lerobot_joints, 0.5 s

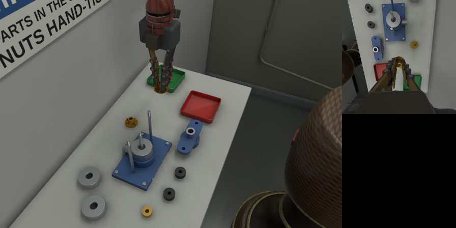R joints -22 16 29 84 1 51 -79, 589 226 181, 0 2 -100, 98 18 0, 15. Torso joints 261. Camera 230 692 670, 39 -56 -73, -82 -57 0
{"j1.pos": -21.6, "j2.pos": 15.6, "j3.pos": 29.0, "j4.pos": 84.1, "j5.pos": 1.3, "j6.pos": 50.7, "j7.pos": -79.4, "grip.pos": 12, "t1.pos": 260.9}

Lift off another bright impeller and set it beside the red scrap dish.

{"j1.pos": -20.7, "j2.pos": 23.1, "j3.pos": 34.4, "j4.pos": 83.1, "j5.pos": 0.4, "j6.pos": 38.6, "j7.pos": -79.9, "grip.pos": 8, "t1.pos": 260.9}
